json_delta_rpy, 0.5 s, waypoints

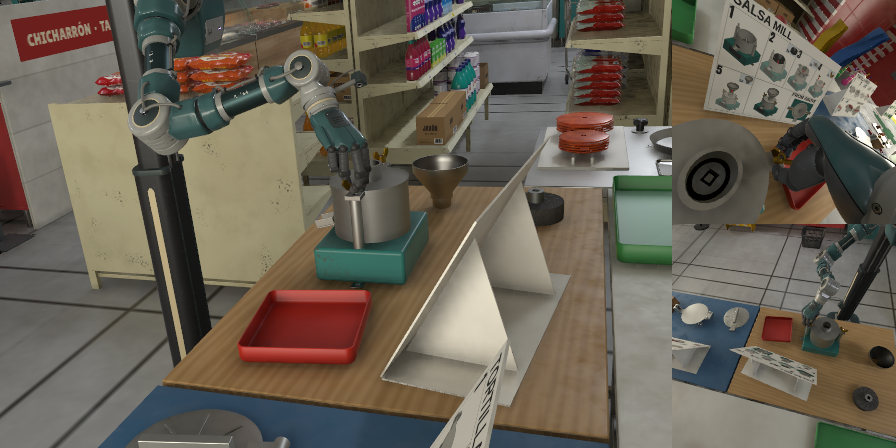R 499 -497 196, -1 0 -100, 64 -77 0, 16, tips 15 31 124, 24 61 126, 7 62 125, -10 40 66, -21 39 59. Base. Camera 690 -1708 588, -17 92 -36, 98 15 -9

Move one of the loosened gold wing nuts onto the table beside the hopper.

{"arm": {"position": {"x": -0.6, "y": 0.2, "z": 2.2}, "grip": 0.09, "thumb": {"thumb_x": 0.1, "thumb_y": 6.7, "thumb_z": 0.1}, "index": {"index_x": -0.2, "index_y": 0.2, "index_z": -1.2}, "middle": {"middle_x": -0.4, "middle_y": -3.2, "middle_z": 0.2}, "ring": {"ring_x": 0.0, "ring_y": 0.3, "ring_z": -0.1}, "little": {"little_x": 1.0, "little_y": -0.1, "little_z": -0.5}}, "base": {"forward": 0.1, "left": -0.2, "turn_left": 0.0}}
